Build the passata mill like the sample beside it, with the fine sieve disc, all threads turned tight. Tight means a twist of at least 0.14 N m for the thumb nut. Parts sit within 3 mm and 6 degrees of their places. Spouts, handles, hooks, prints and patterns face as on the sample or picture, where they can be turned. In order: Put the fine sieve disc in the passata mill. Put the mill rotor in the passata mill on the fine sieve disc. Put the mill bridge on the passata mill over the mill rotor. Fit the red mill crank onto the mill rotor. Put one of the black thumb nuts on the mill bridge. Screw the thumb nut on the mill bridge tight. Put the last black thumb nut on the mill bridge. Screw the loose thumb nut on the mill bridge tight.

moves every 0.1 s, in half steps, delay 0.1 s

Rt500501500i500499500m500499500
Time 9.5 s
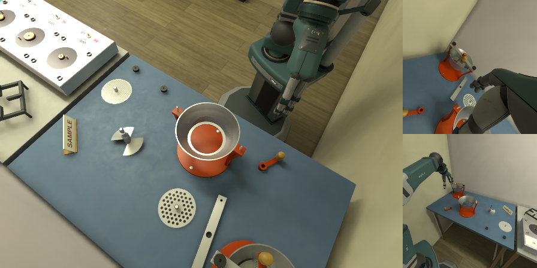C564 R550599325501600500465500406096t515488623i521606624m504606625e585578432

R486502508500504500500t500512501i500488501m500488500
R462504519500510500500t500511501i500487501
R436506531500516500500t500514501i500487501m500488500
R418506539500520500500t500512500i500489500m500488500
R407506544500522500500t500505500i500497500m500498500
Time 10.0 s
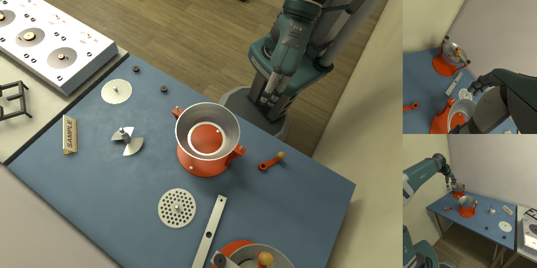C564 R541600329501600500457500410075t515502625i521591626m504593625e585577433

R402508548500524500500t501519499i500488499m500494499
R401508550502524501500t500505500i500498500m500498500
R400508549502522501500t501519498i500488499m500491499
R400508549501522503500t499494500i500503500m500497500
R400510549499522502500
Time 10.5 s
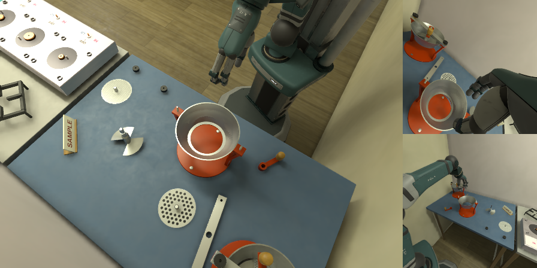C564 R517602341501600500439500421047t516519624i521579625m504584625e582577434

R401510550500522500500
R401508550502522501500
R400508549502520501500
R401508550501520503500
R408510547499518502500
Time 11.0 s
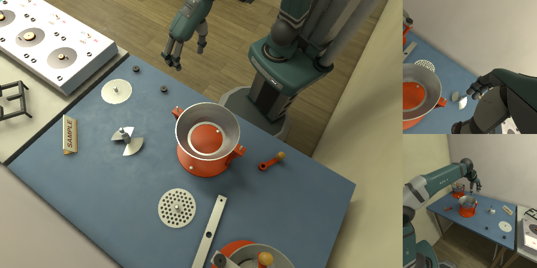C564 R492605353501600500425501434059t514510624i521584625m504584625e575579431

R420508542500516500500
R443504531500510500500
R472502516
hold
R501498503499500502500
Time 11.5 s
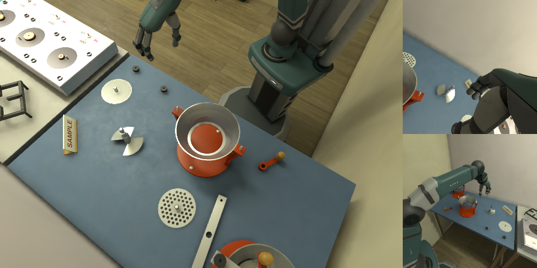C564 R477606360500600500419500442060t514510624i521584625m504584625e567581429

hold
R499500502500500500500t501502500i500499500m500499500
R488512504500502500500t501512500i500488500m500488500
R469530512500506500500
R451546519500508500500t500511500i500488500m500488500
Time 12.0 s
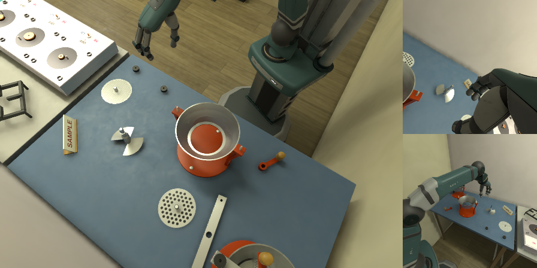C564 R476607361500600500418500443048t515515624i521578626m504578625e567581429

R436560524500510500500t500510500i500495500m500496500
R427568528500512500500t500502500i500495500m500496500
R426570530500512500500t500503500i500495500m500496500
R425570531500512500500t500503499i500497499m500499500
R425570531500512500500t501517495i500489497m500495498
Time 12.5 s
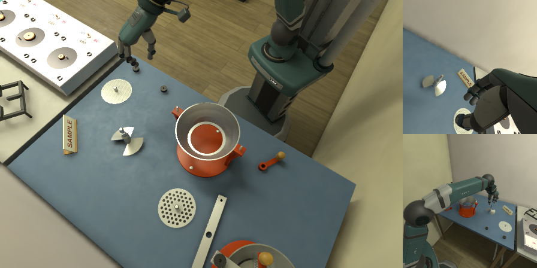C564 R459624367500600500413500451028t515525624i521567625m504568625e559584427

R426570529499510502500t500508499i500495499m500498500
R427570531501510503500t501516495i499489497m500494498
R427570531500510500500t500498501i500501501m500500501
R425572531500510500500t499491502i500507502m500501501
R427572531499508502500
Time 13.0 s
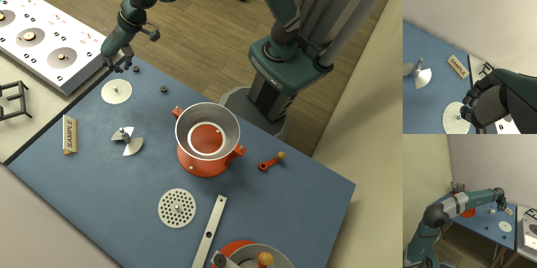C564 R439642374501600500408501460009t516538621i521559623m504564624e546591425

R430572530501508503500
R434578528500508500500t500497501m500501500
R441584523500506500500
R459580517499504502500
R480566509
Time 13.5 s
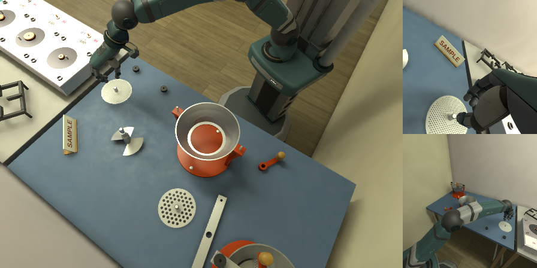C564 R422663381501600500406501466024t515527624i521567625m504566625e532602424

R495544504
R501520503500500500500
hold
hold
R500502500
R500514500
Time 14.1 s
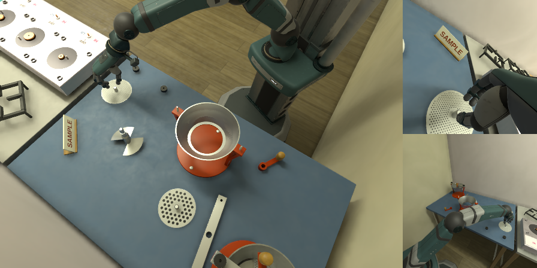C564 R421671382500600500406500467024t515527624i521567625m504566625e529605424

R501528503
R501534503
R500532500
R500526500
R500520500
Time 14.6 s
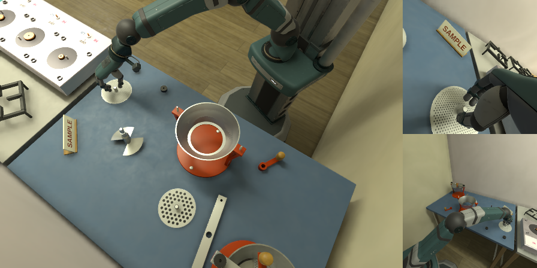C564 R421677382500600500406500467024t515527624i521567625m504566625e529606423

hold
R500504500
R500500500
hold
Rt500506500i500495500m500496500
hold
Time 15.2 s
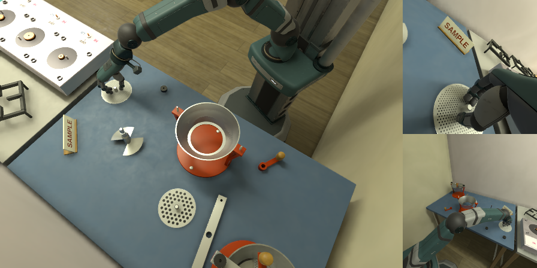C564 R421680382500600500406500467024t515527624i521566625m504566625e528607423

Ri500495500m500496500
Rt500504500i500494500m500495500
Rt500504500i500495500
Rt500504500i500494500m500495500
Rt500505500i500494500m500495500
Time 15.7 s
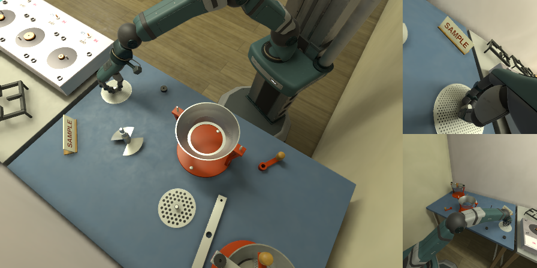C564 R421680382500600500406500467009t515535624i521558626m504559625e528607423

Rt500499500i500494500m499500500
Rt500504498i500497498m500499499
Rt501511496i500495497m500497498
Rt501513495
Rt501511496m501496498
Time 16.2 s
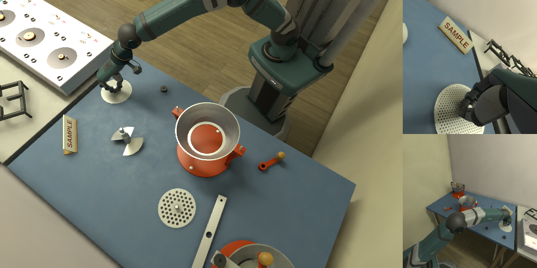C564 R421680382500600500406500467003t516537624i521552624m504559625e528607423

Rt500509497m501494497
Rt499507498
hold
R500496500
R501474498
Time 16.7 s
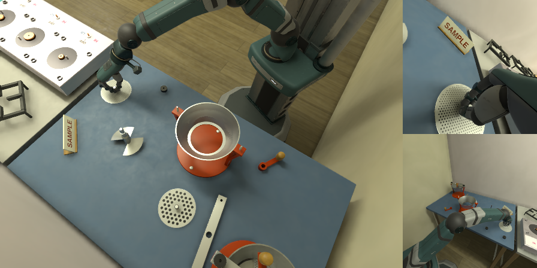C564 R421680382500600500406500467001t516539623i521552624m504559625e528607423

R506448494
R522426479501496498500t499508497m500493497
R538416460501492498500
R551420447500490496500t499510497i499497499m501492497
R560428441501488494500t499511496i499496498
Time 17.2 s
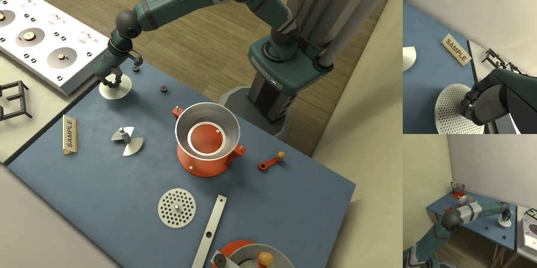C564 R427664376501600500407501463001t516539623i521552624m504559625e532602423

R563434435501488494500m501491496
R564436434501486494500t499511496
R567440433501486494500i500497499
R570442432501486494500
R571442433500486496500
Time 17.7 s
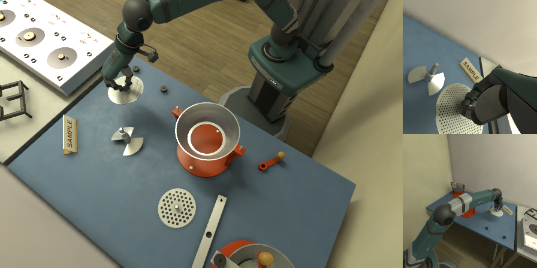C564 R444648360506600502412506453000t516540623i521550623m504560626e541597419

R572444432502484497500
R574448433502482497500
R578452433502482497500t498511496i500499500m501489495
R584456436503480499500
R588460437502478501500
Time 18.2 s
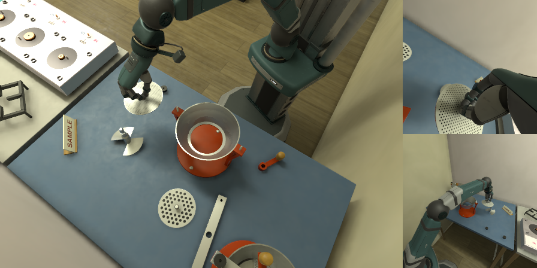C564 R463634343508600505421510440000t516540623i521550624m504560626e548594414

R593470440502476504500
R598478443502474504500
R602490448500474504500
R606500450499474506500
R605518459494480506500
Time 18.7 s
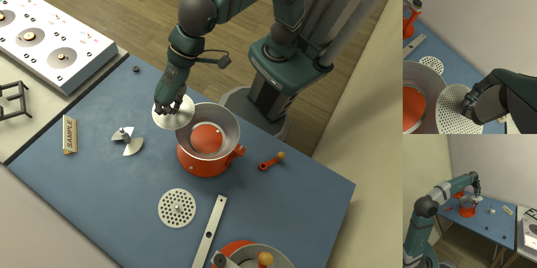C564 R488629329502600508436508424000t516540623i521550624m505560626e560588413

R599538469491486504500
R584562478490492501500
R566578484491496499500
R539578491
R517564496
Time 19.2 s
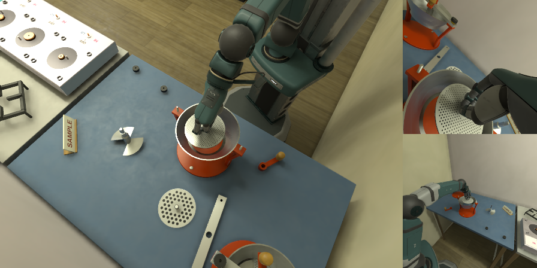C564 R509643322499600501444500417000t516540623i521550624m505560626e572582420

R503536499t497511496m500488494
hold
hold
hold
R502514501499494506500i499500500
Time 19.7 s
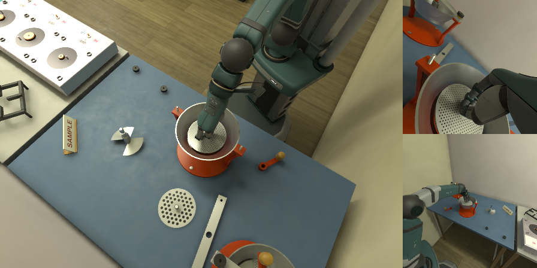C564 R509650322500600501444500417000t516540623i521550624m504559626e572582420

R503528502497488512500
R502528501
R500522500
R500514500
hold
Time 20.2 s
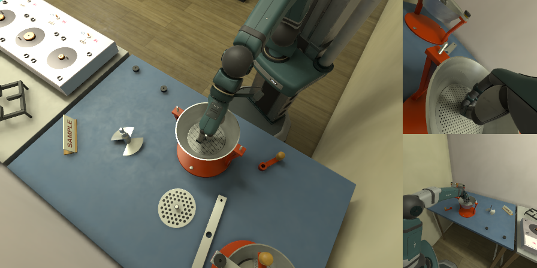C564 R510655322494600499448496415000t516540623i520550624m504559625e573582420

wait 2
Rt498505498m500494497
Rt500501500m500499500
Rt500498500i500502500m500502500
Rt500496500i500505500m500504500
Rt500494500i500510501m500505499
Rt500493500i500512501
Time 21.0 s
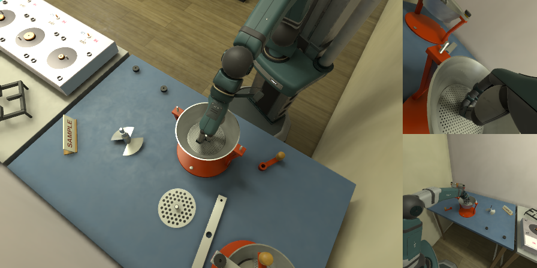C564 R510655322494600499448496415004t516538624i520552624m504562626e573582420

Rt500495501i501510502m501500500
Ri501504501
Rm500498500
Ri500499500
hold
hold
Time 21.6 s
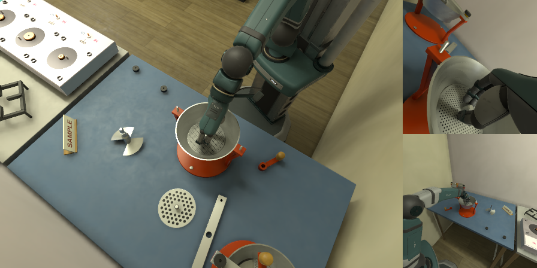C564 R510656322494600499448496415017t515531625i521563625m504563625e573582420

R500474500t500495500i500505500m500505500
R497446501
R485428502t500495500
R465426504501502503500
R435442507501506506500
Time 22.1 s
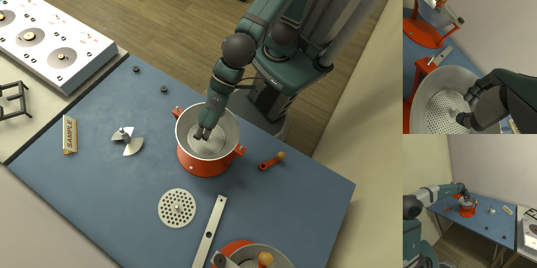C564 R508644322494600499448496415027t515526625i521568625m504568625e573581421

R411460511501508506500
R397478514503508507500
R395490515502508508500
R394500517501508510500
R395508518499508509500
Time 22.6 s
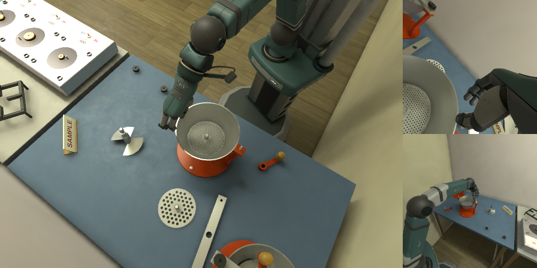C564 R484636325488599501443494418028t515525625i521568626m504568625e564585416

R395516518499506509500
R396522516501506510500
R396526513503506507500
R396528509505506503500
R406532501508504498500
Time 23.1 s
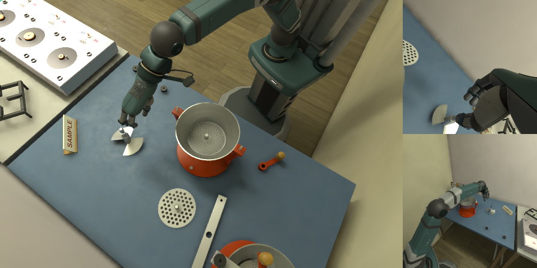C564 R456641329483598504438492422028t515525625i521568626m504568625e550595410

R418538496510502495500
R443546498509502494500
R469550500
R490534501
hold
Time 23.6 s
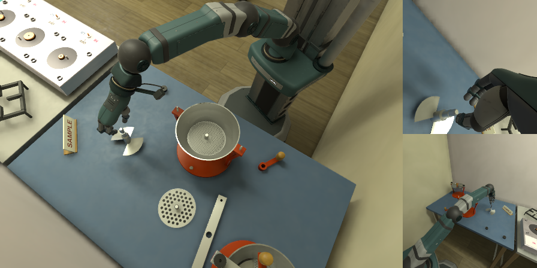C564 R441653328487599511436500423028t515525625i521568626m504568625e533615401

R500502500500500500500
hold
R500500500
R500514500
R501534503
R501548503
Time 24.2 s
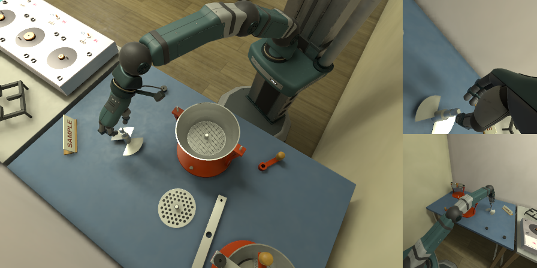C564 R441655329487599511436500423028t515525625i521568626m504568625e533615401

R501550503
R500546500
R500536500
R500522500
hold
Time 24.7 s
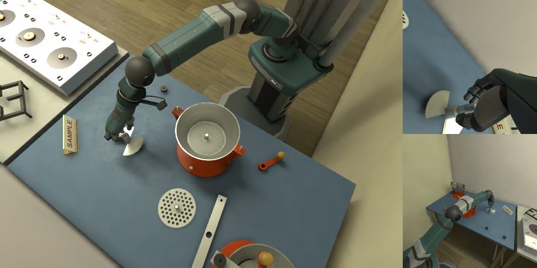C564 R441666329487598511436500423028t515525625i521568626m504568625e534613402

hold
Rt500503500i500497500m500498500
Rt500506500i500495500m500495500
Ri500494500
Rt500505500i500494500m500495500
Rt500505500i500494500m500495500
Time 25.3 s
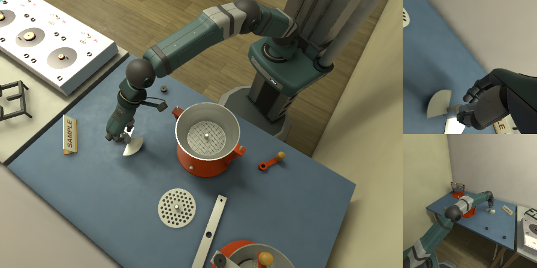C564 R441667329487598511436500423019t515530625i521564626m504564625e534613402

Rt500505500i500494500m500495500
Rt500505500i500494500m500495500
Rt500501500i500494500m500500499
Rt500505499i500497499m500498499
Rt501511496i499494497m501496498
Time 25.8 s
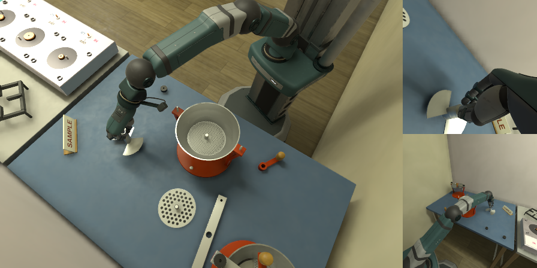C564 R441667329487598511436500423009t516534625i521556626m504560626e534613402

Rt501514495i499494496m501495498
R500500500t501511496i499495497
Rt500510497i500495499m500494498
Ri500498500m500492497
hold
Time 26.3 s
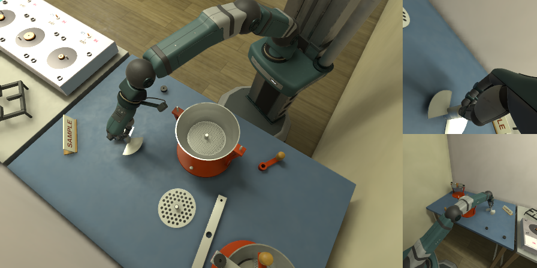C564 R441667329487598511436500423003t517538624i521552624m504561626e534613402

hold
R500482500
R501456498
R504428490498498503500t498507498i500497499
R507410481496496507500t499502499i500498499m500501501
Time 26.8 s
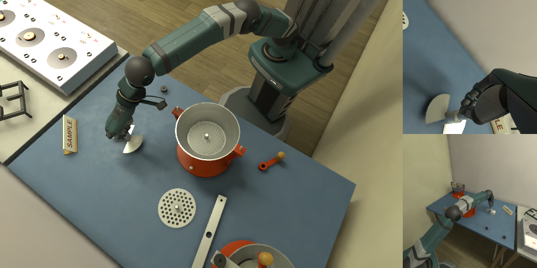C564 R441663329487599511436500423000t516541623i521552624m504555623e534613402

R516402470492494509500t499496502i500502501m500503503
R522404464491494511500t500500501i500498501m500499502
R534406464491494511500m500497501
R547412465492492509500t500504500m500495500
R565420474494490506500t500505498i500496498m500499499
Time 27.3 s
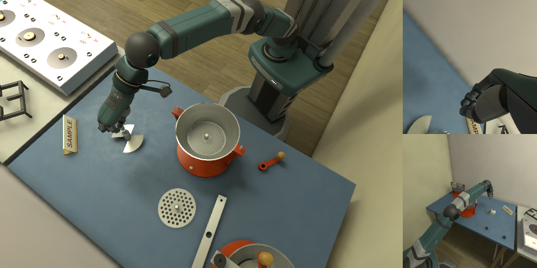C564 R446639321478598504441490420000t515540624i521552626m504553625e537612400

R562442484498492503500t501511496i499492497m500497498
R535472493t501509497i499493498m500498499
Rt501503499i500497499m500499500
Rt501503500
hold
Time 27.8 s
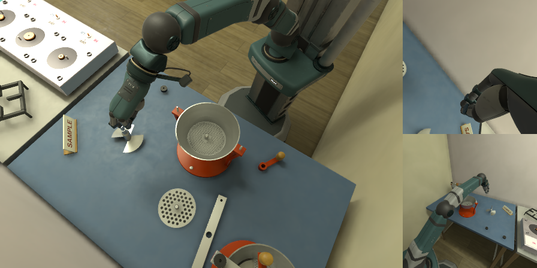C564 R456627317475597500445486417000t514542624i521551626m504551625e544604402

Rt501504499
R493512507503500499500t501502498i500503500m500503500
R482528517506500499500t501493499i501512502m500510501
R470544526510500499500t501486500i501518501m500516501
R461558537513500498500t500486500i501519500m500514500
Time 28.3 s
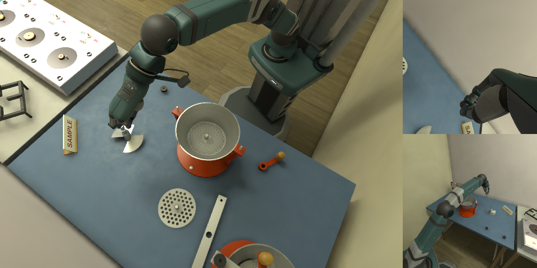C564 R455630319476597502445488417000t514539624i521550626m504554625e543604402

R457560547513500498500t500490500i500513498m500509500
R456556553514498499500i499506499
R458550545514498497500
R463550526514500492500
R474550512509500494500
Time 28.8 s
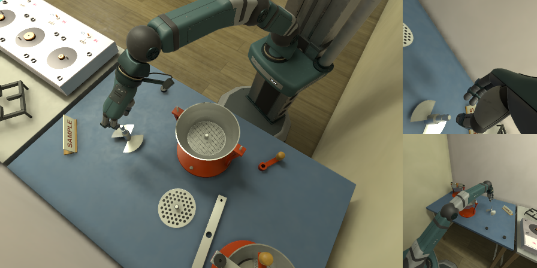C564 R445644330477596513446499416028t515525624i521569626m504568625e537608403

R488548504505500496500
R498530503
R499514502
hold
hold
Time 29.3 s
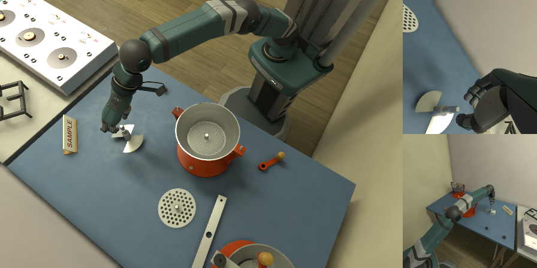C564 R441654332481597518446505416029t515525624i521569626m504568625e533614402

hold
hold
R498520499
R498542499
R498552499
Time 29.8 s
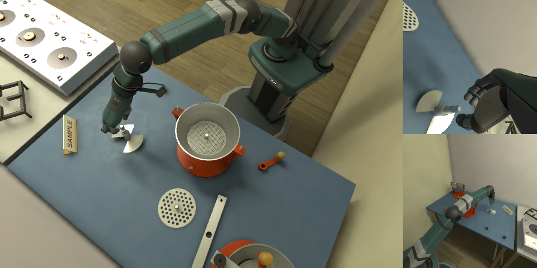C564 R441656332481597518446505416029t515525624i521569626m504568625e534614402

R500548500
R500542500
R500534500
R500518500
hold
